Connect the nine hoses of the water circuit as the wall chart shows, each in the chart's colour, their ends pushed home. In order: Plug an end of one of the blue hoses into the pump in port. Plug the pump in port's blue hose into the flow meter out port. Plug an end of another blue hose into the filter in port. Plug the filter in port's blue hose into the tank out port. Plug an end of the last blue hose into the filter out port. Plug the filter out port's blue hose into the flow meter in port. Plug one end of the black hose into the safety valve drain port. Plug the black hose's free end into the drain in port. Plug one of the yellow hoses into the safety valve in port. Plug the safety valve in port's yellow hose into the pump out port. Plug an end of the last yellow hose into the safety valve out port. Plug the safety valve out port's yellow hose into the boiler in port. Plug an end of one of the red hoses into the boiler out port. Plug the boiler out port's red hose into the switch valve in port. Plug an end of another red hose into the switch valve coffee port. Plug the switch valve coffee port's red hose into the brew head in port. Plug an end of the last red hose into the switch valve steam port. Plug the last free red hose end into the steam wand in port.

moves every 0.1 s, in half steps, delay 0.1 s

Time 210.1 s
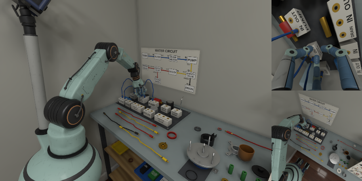C522 R504622527521597510405518524024t500480647i518510646m482510647e458521450

R465462457503510505500
R449454442505512509500
R434462428504514511500
R428478421503514512500m501500500
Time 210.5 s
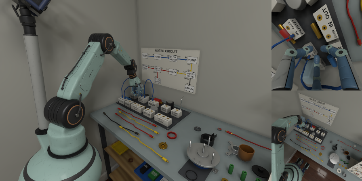C522 R495614517517598513406513532024t500480647i518510646m482510647e454510442

R433494417500516513500t500506498i493496497m507496497
R442506412497518513500t500501500i499500500m501500500
R465516405496524512500t500507497i491495496m509495496
R489524400496528512500t500498501i502501501m498501501
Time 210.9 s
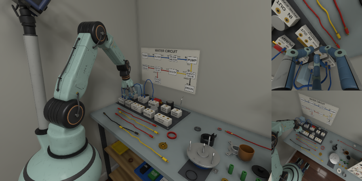C522 R481613498511599511410505544018t500483646i514508645m486508645e448497430

R502526397496532512500
R504528397495534509500
R506528398494536508500
R506528398494538508500
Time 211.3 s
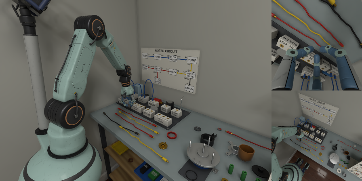C522 R481619476506600507424500565020t500482646i515509646m485509646e449492421

R508526399495538506500i500500501
R508526399495538506500
R506526401495540506500
R505524410494538505500
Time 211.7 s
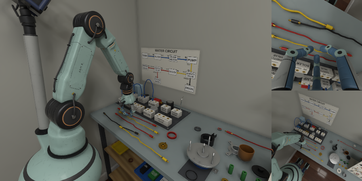C522 R483624454502600503446499584021t500482647i516509647m484509646e450489414

R503518431495530503500
R502512458497520500500
R500506480497510500500
hold
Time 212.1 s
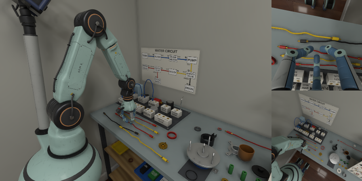C522 R483628441500600500464500593021t500482647i516509647m484509646e453489411

R501500498
hold
R500502500500502500500
R500506500500516500500
R503510500500532500500
